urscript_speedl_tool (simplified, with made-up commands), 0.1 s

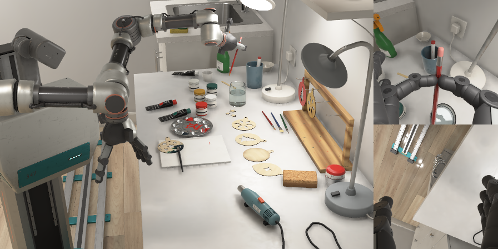R -200 736 1207, 0 100 0, 75 0 66, 126, tips 0 -75 145, 23 74 147, 0 74 147, -23 74 147. L 195 720 2135, 53 46 72, 79 6 -62, 0, tips 0 12 129, 23 -78 145, 0 -5 131, -23 -78 145. Base. Camera 970, -2 45 89, 100 3 0

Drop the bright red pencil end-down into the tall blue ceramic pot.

right: speedl(in_tool([0.000, 0.000, 0.000, 0.00, 0.00, 0.00]), a=5)
right: rq_move(0)
right: set_thumb([0.000, 0.000, 0.000])
right: set_index([0.000, 0.000, 0.000])
right: set_middle([0.000, 0.000, 0.000])
right: set_ring([0.000, 0.000, 0.000])
left: speedl(in_tool([0.106, -0.062, 0.197, -0.28, 0.41, 0.07]), a=5)
left: rq_move(255)
left: set_thumb([0.000, 0.000, 0.000])
left: set_index([0.000, 0.000, 0.000])
left: set_middle([0.000, 0.000, 0.000])
left: set_ring([0.000, 0.000, 0.000])
set_base([0.000, 0.000, 0.00])
